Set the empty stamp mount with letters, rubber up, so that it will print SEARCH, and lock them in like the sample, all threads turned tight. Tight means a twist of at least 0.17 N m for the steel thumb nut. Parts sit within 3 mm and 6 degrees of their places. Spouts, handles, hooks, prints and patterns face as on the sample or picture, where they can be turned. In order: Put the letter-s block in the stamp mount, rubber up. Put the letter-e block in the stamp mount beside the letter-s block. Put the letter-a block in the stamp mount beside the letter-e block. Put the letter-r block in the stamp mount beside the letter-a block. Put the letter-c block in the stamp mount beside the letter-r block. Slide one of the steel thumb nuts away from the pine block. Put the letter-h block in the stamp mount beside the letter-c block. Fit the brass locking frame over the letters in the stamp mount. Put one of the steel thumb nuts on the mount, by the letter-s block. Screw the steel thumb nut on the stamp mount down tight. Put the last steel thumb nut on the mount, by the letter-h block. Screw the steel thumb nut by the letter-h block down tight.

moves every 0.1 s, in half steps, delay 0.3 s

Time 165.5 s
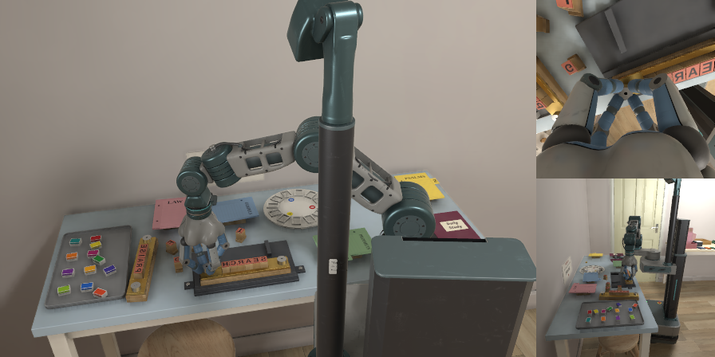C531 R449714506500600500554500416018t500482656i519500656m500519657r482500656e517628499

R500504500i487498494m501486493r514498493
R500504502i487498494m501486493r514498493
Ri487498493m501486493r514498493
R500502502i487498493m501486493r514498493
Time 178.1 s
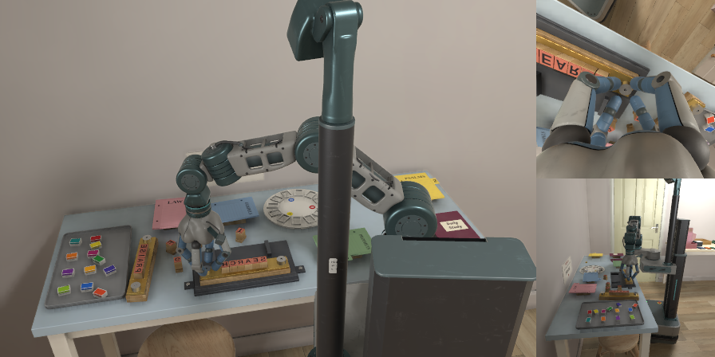C531 R449713506500600500400500496029t500476658i524500657m500524657r476500657e518627498

R500500500500382500500
R500500500500382500500
R500498500500384500500e502502498
R500500498500384500500
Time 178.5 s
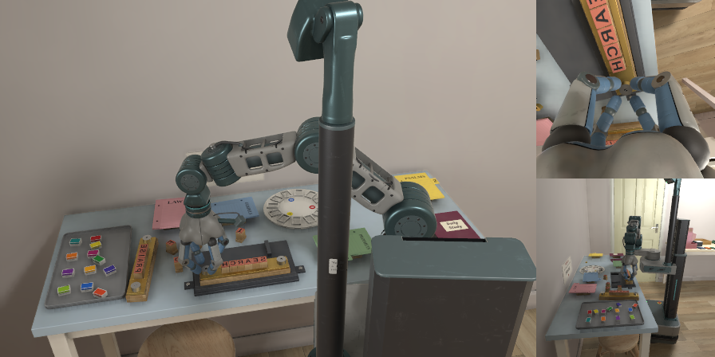C531 R449713506500600500437500422029t500476658i524500657m500524657r476500657e518628499

R502502500500384500500
R500504500500384500500
R500508500500386500500
R500512500500392500500e498506500
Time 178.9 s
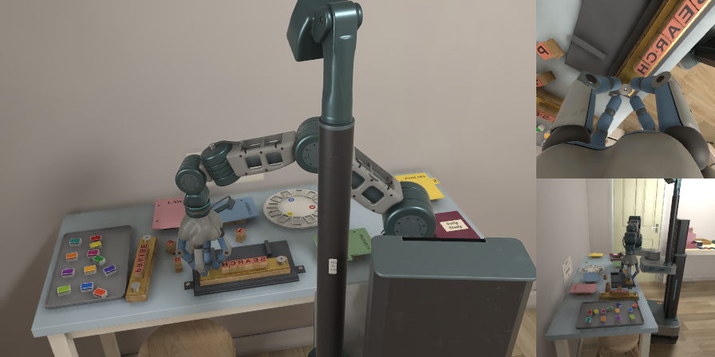C531 R449713506500600500507500400029t500476658i524500657m500524657r476500657e518628499

R500510500500420500500e502508498
R500506500500450500500
R502502500500476500500
hold
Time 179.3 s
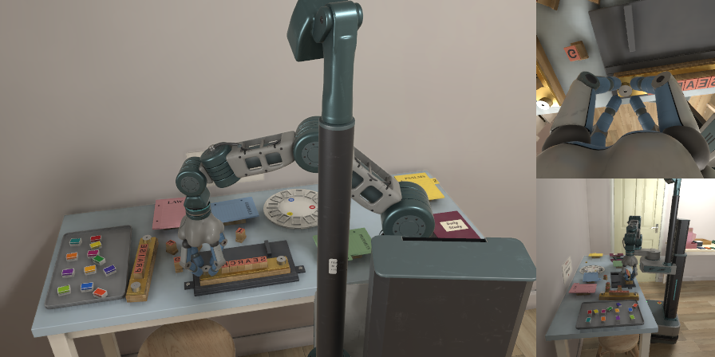C531 R449715506500600500578500437029t500476658i524500657m500524657r476500657e517628499

hold
hold
R500498500500516502500t500505500i495500500m500496500r504500500
R500500500500534502500
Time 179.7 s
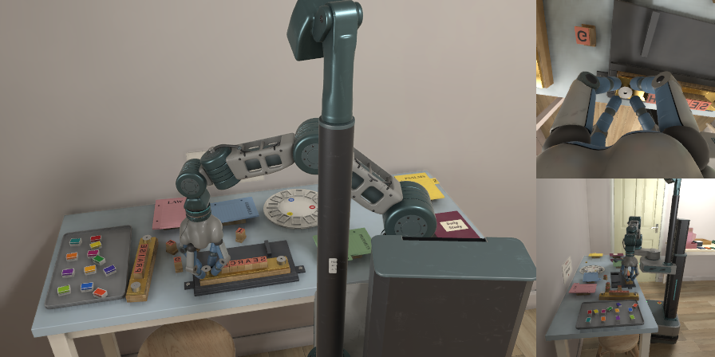C531 R449715506500600500590500457029t500476658i524500657m500524657r476500657e517629499

R500500500500566500500m500496500r504500500
R500500500500594498500t500502499i498500499m500499499r501500499
R500500500500610500500t500505497i493500496m500494497r506500497
R500500500500614500500t500508496i488500494m500489495r511500495e504506499
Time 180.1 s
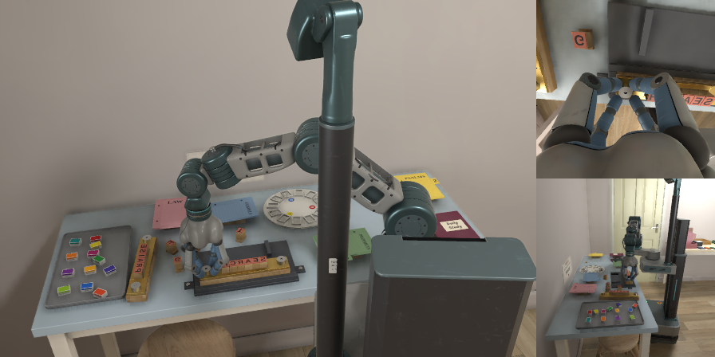C531 R449715506499600500581500442023t500480658i521500658m500521657r479500657e517628499

R500500500500616500500t500508495i487500493m500488494r512500494
R500498500500618500500t500508496i488500494
R500498500500618500500r511500495
R500498500500616500500
